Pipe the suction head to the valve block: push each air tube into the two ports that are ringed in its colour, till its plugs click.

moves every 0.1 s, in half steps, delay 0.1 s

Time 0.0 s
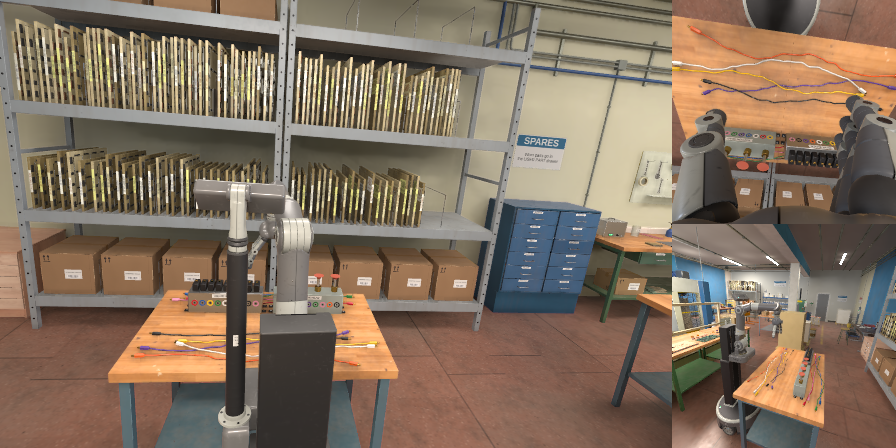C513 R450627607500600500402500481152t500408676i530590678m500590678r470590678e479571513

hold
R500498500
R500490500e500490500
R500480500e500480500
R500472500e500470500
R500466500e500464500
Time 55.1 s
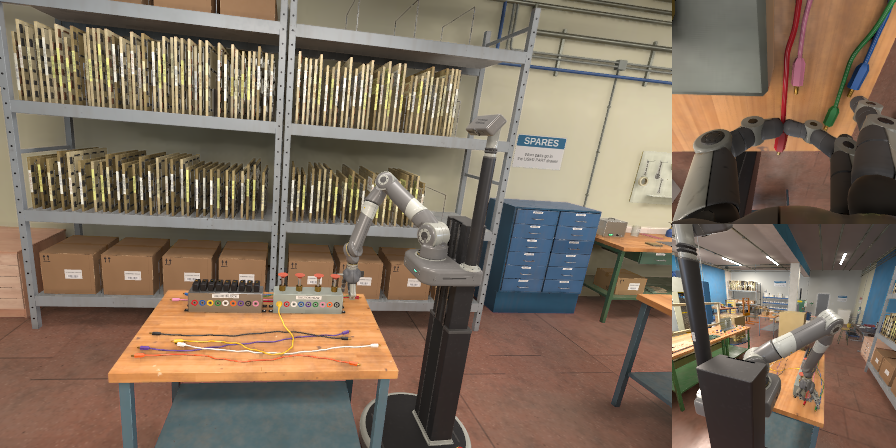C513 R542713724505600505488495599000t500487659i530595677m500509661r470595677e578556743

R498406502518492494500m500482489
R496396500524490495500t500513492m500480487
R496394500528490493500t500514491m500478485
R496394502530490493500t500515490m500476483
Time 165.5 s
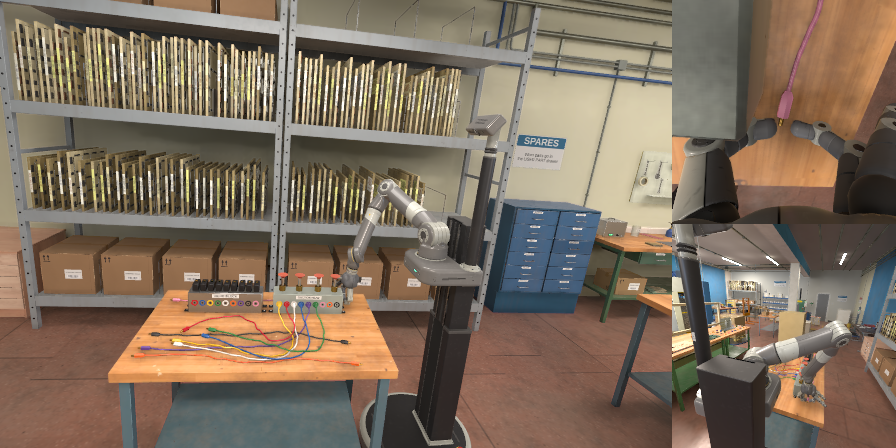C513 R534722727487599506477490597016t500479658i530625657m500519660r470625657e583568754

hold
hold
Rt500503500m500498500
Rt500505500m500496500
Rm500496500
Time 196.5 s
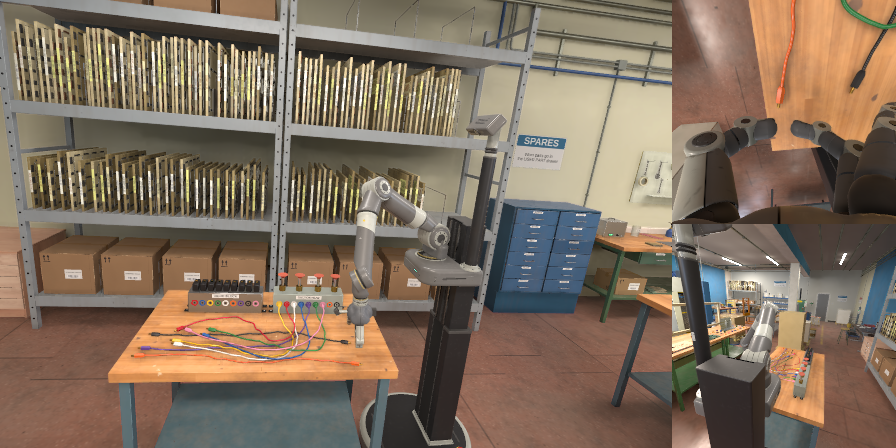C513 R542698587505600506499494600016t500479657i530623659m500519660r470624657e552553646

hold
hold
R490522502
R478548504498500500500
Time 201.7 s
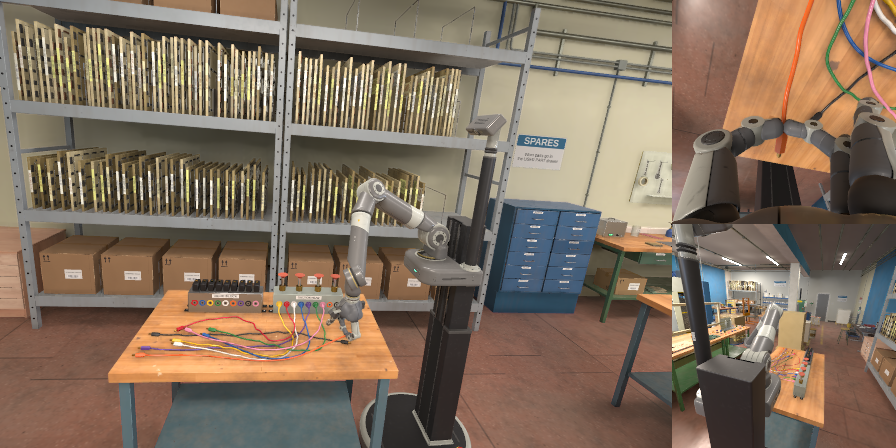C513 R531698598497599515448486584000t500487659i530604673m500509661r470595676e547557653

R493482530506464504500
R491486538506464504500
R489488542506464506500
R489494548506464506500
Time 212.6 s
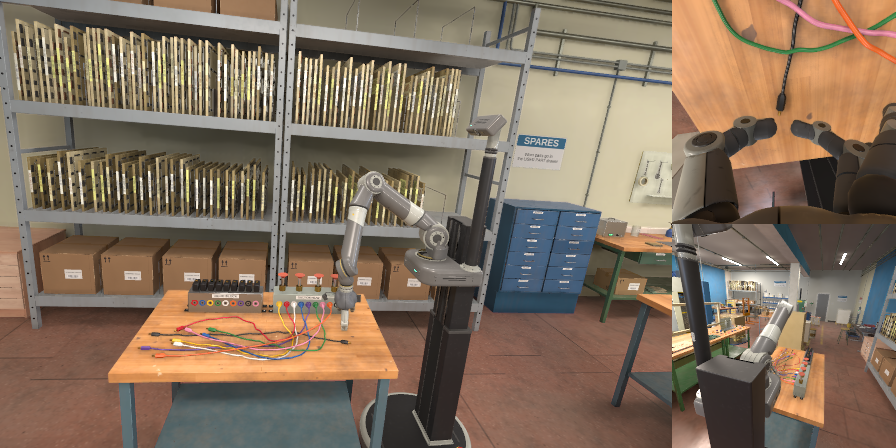C513 R529705627506600504506495600016t500479658i530624657m500519660r470622659e548551671

R476578505
R490564502
R498546502
R500530500
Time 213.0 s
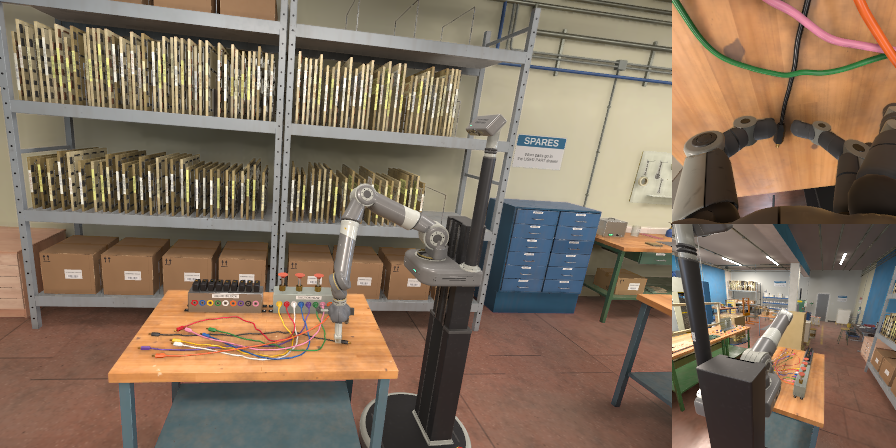C513 R525721627506600504506495600016t500479658i530624657m500519660r470622659e540565669

R500514502
hold
R502498500498500500500
Rt500505500m500495500r500502498
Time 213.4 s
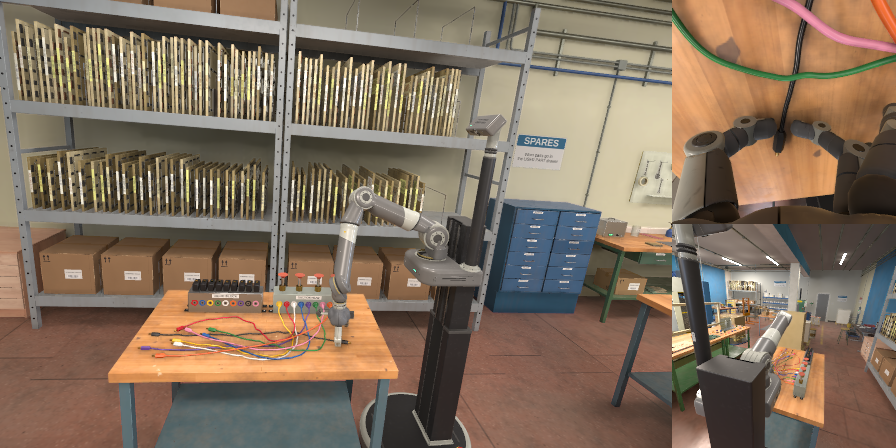C513 R525724628506600504506495600016t500479658i530624657m500519660r470622659e539567667

R500500500
Rt500505500m500495500
Rt500504500m500495500r500503497
R500500500t500504500m500495500
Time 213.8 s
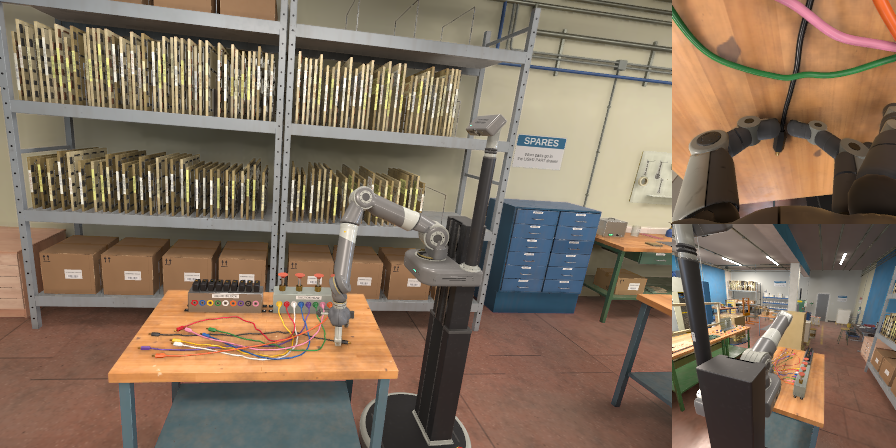C513 R525724628506600504506496600006t500484658i530624657m500514660r470621660e539567668

Rt500504500m500495500
Rt500504500m500495500
Rt500504500m500495500
Rt500505499m500494499
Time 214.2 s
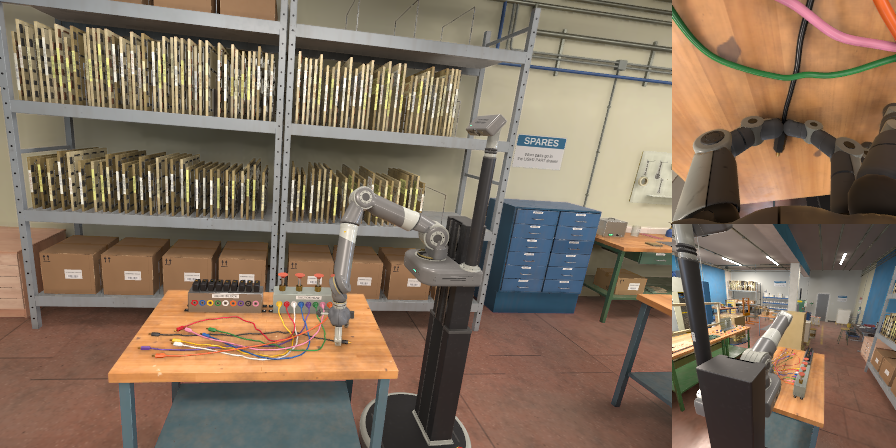C513 R525724627506600504506496600000t500487659i530624657m500509661r470621661e539567668

Rt500503497m500494496
R500502500t500509494i500495505m500485490r500501499
Rt500514490i500493506m500477484r500497502
Rt500516489i500493506m500475482r500494505
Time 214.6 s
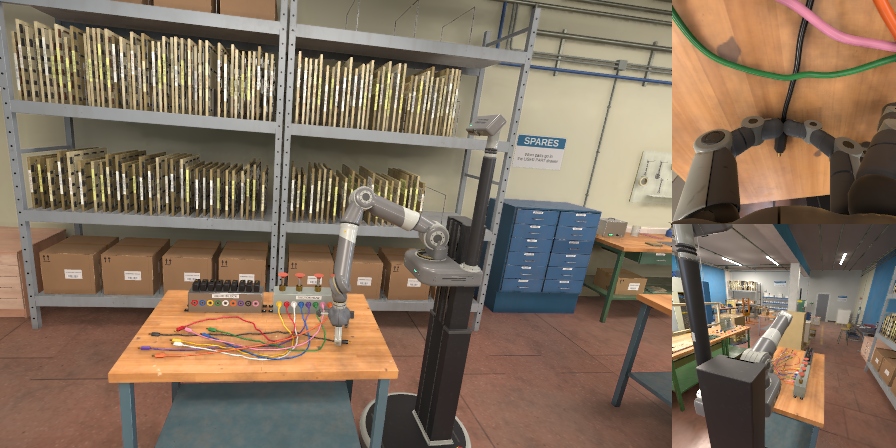C513 R525724628506600504507496600000t500487659i530623659m500509661r470619662e539567668

Ri500490508r500493505
Ri500494505r500495503
Ri500495503r500496503
R500496500r500493504
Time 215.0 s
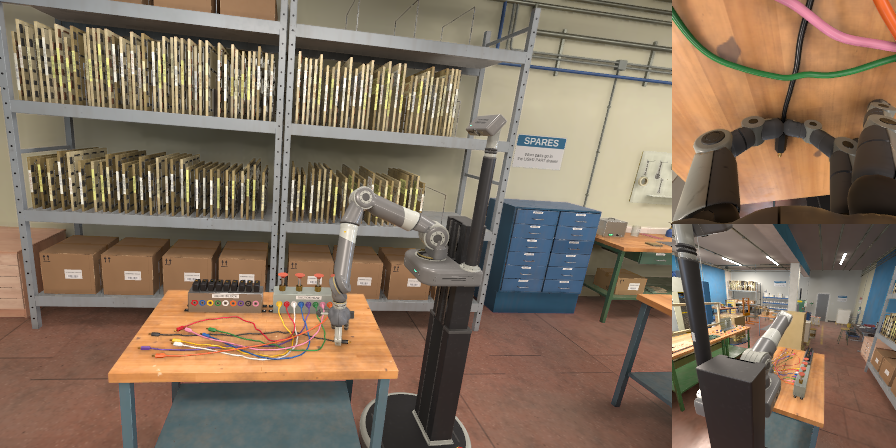C513 R525724628506600504507496600000t500488659i530612667m500508661r470610669e539568668

R500480500i500495503
R500462500i500493505r500497502
R500454500i500493504r500496502
R500460502i500496502
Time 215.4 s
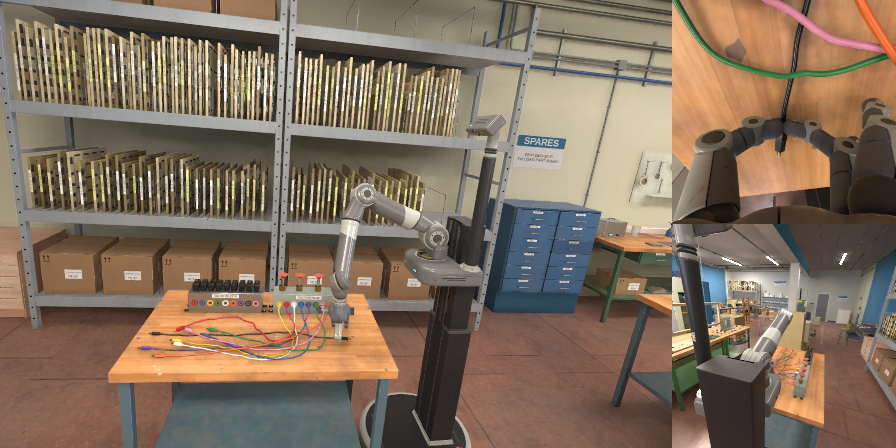C513 R525718627506600503507496600000t500488659i530606671m500508661r470605672e541564669

R500476500i500500499r500497501
Ri500498501r500497501
Ri500495502r500496502
Rr500495502
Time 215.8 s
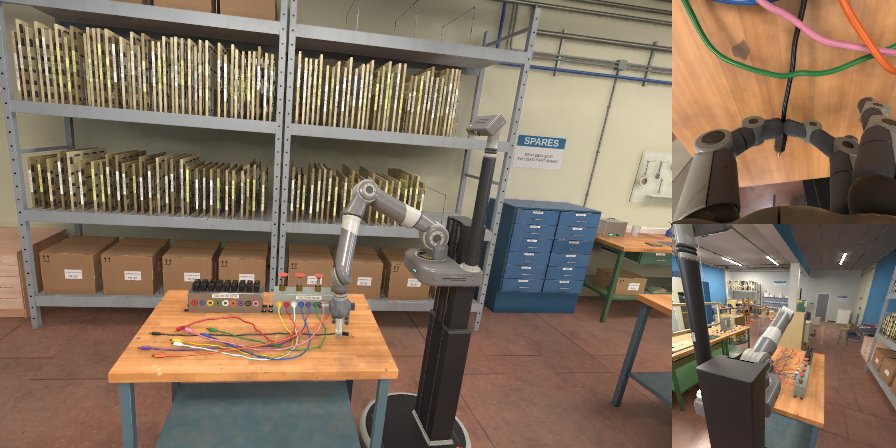C513 R525714628506600503507496600000t500488659i530602673m500508661r470600674e542560671

R500496500i500496502r500496502
R500476500502496500500i500496502r500497501
R502456500502490500500
R502456498504480500500
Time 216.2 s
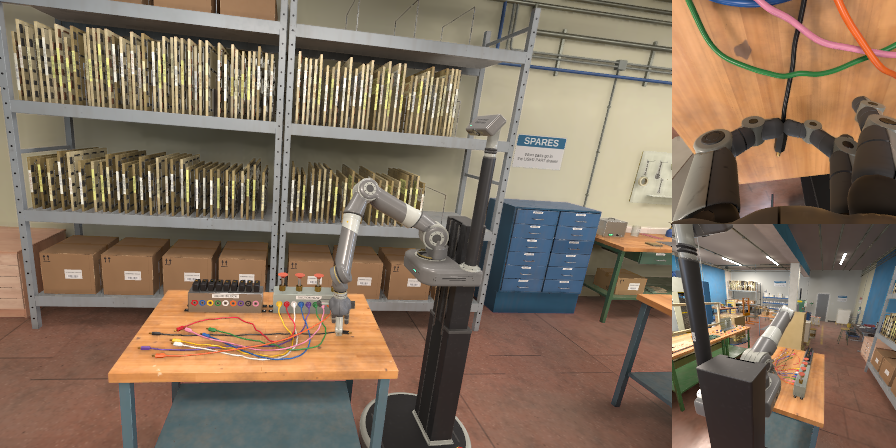C513 R525711627506600504504495600000t500488659i530596676m500508661r470595676e543559672

R502468500506470500500
R504476498506464500500
R504478500506464500500
R504478500508464500500
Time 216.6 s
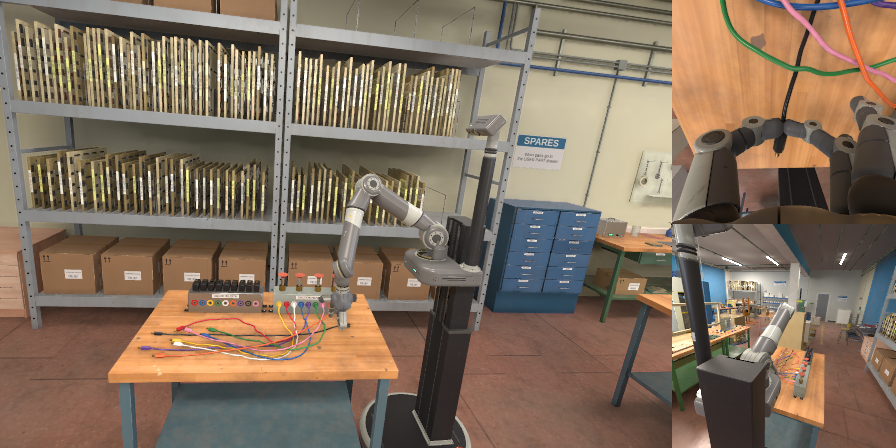C513 R526704627504600509481492598000t500488659i530595676m500508661r470594676e546554673

R504480500508464502500
R504480498506464502500
R504478498506464502500
R504478500506464504500
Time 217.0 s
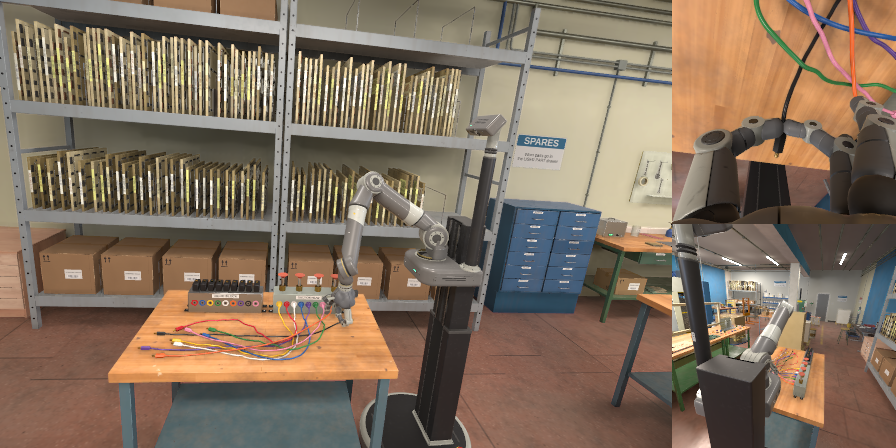C513 R526699627499599515455486588000t500488659i530595676m500508661r470594676e548551672

R504480502506464504500
R506484504506466504500
R504486508504466504500
R504490512504464504500
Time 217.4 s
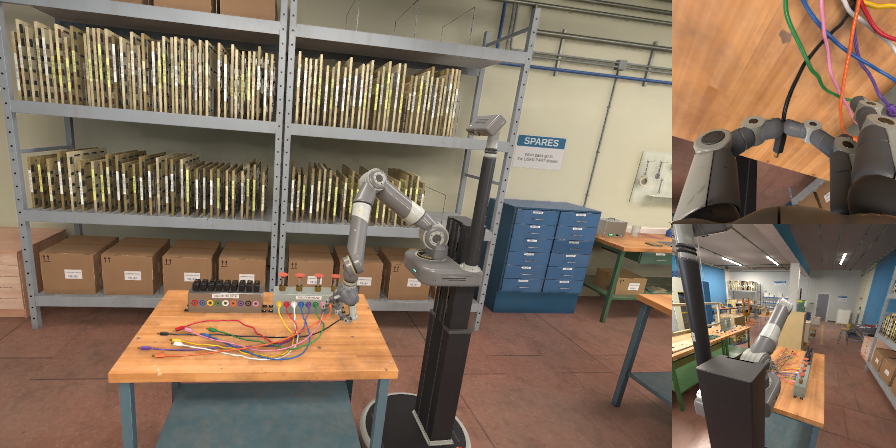C513 R527695628491598518433481572000t500488659i530595676m500508661r470594676e550547671

R504492516504464504500
R504498522504464506500
R503502526504466506500
R501504530504466506500
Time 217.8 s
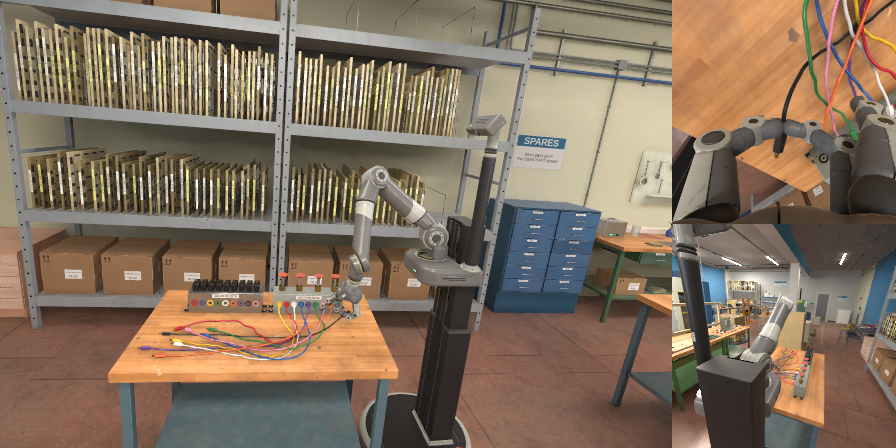C513 R527694632482597517417476550000t500488659i530595676m500508661r470594676e553544672

R501508536502464506500
R501512540502464506500
R501516544502464506500
R499518546502466506500e493508542
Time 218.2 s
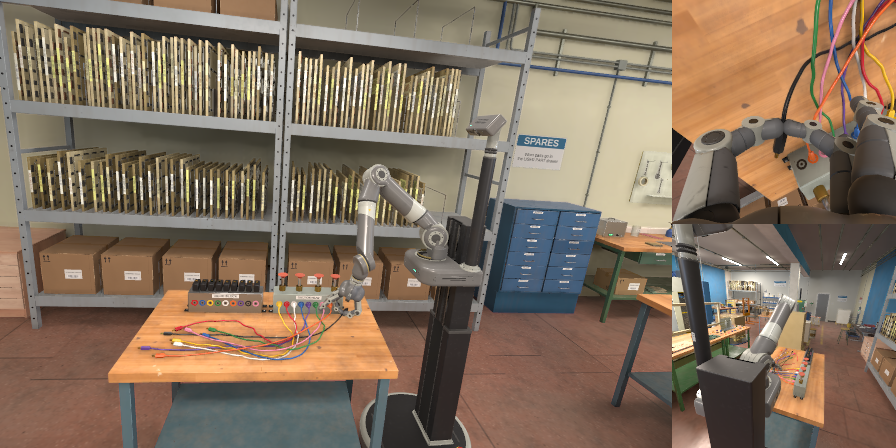C513 R527696640474596513408471525000t500488659i530595676m500508661r470594676e554543676

R501518548500466506500
R501520550500464506500
R499522554500464508500
R497528568500468508500e494532590
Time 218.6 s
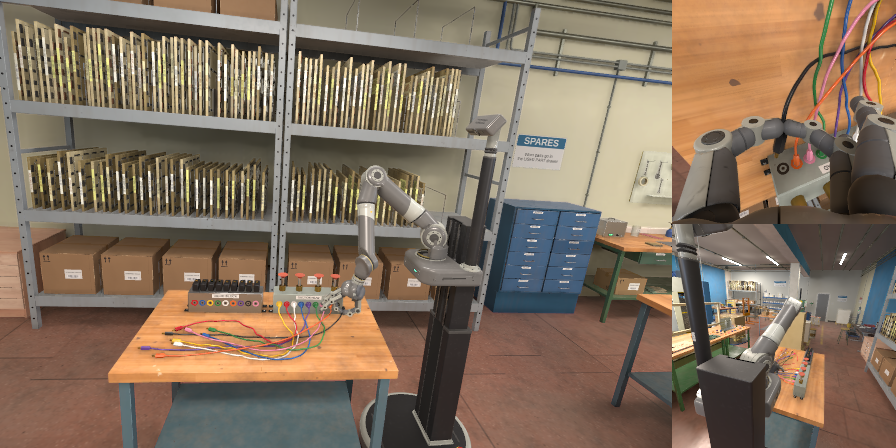C513 R527701651467594506406467499000t500488659i530595676m500508661r470594676e552545686

R494534580498472506500e500540606
R492536582498480504500e506538598
R492532574500488502500e510532580
R493526556500492502500e511524560
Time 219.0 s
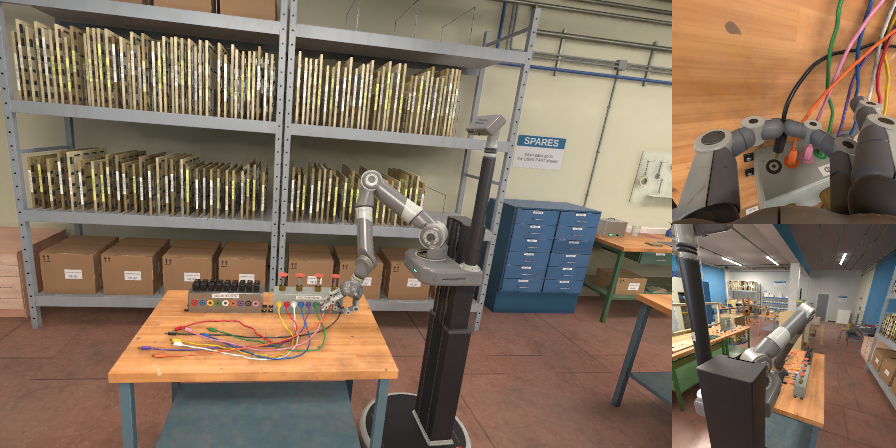C513 R526708667463593499409464482000t500488659i530595676m500508661r470594676e552553706

R495520544e509518544
R497510526
R500502508500500500500
R500500500
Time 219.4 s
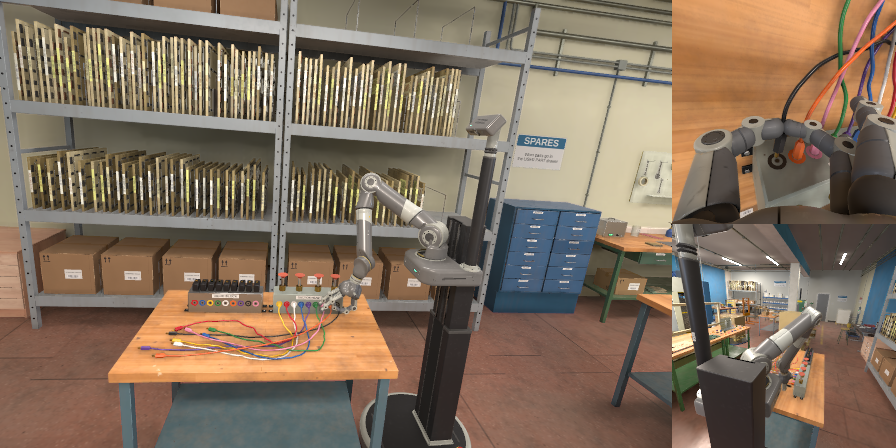C513 R525712675463593497409463480000t500488659i530595676m500508661r470594676e554557716

hold
hold
R500500504498496500500
R500500506496492500500
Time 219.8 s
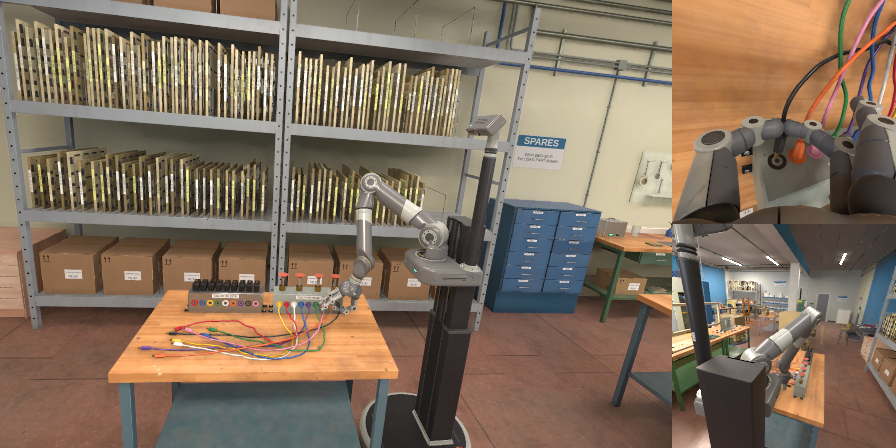C513 R525712675463593497409463479000t500488659i530595676m500508661r470594676e554557716

R500500510494490500500
R500500510494490500500
R500500508494492500500
R500500506496492500500
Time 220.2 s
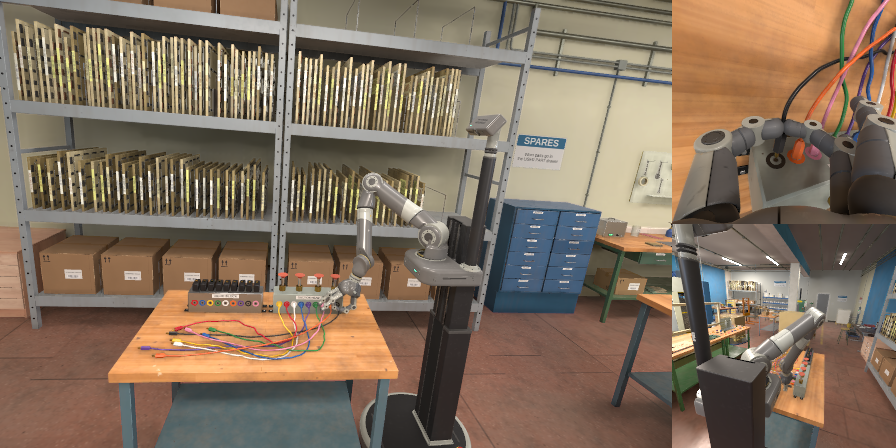C513 R525712677463593491411462474000t500488659i530595676m500508661r470594676e557557721

R500500506
R498498510498500500500
R498498510
R500500510
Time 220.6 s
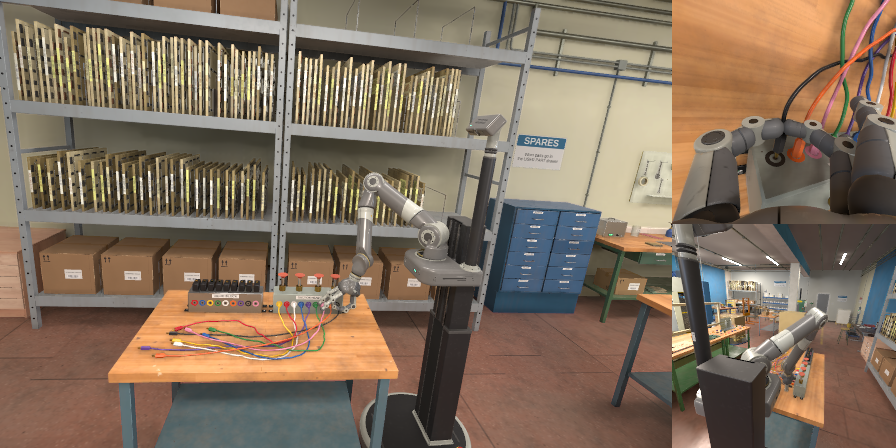C513 R524712678464592488412462473000t500488659i530595676m500508661r470594676e559557724

R500500508
R500500508
Rt500514490i500499500m500477484
Rt500512492i500501499m500480487r500501500
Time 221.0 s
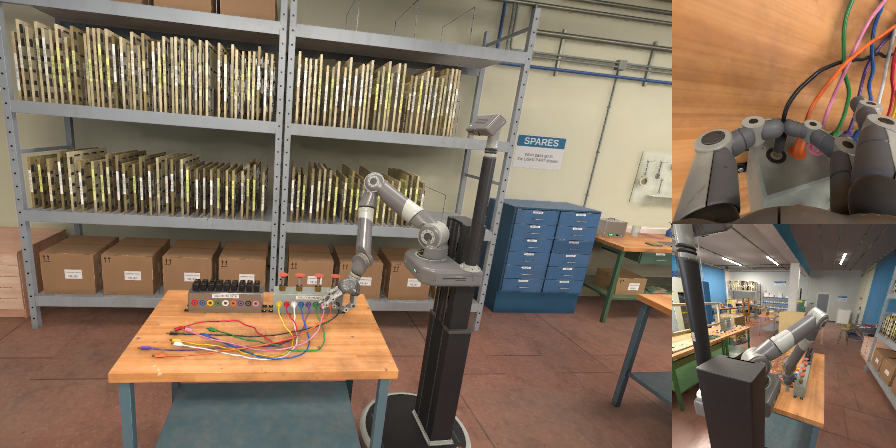C513 R524712680464592488412462473000t500488659i530595676m500508661r470594676e560557726

R498500504t500510494i500504498m500484490r500504498
Rt500507495i500508496m500487492r500508496
Rt500505497i500511495m500491495r500510495
R500498506502500500500t500504497i500512493m500492496r500512493
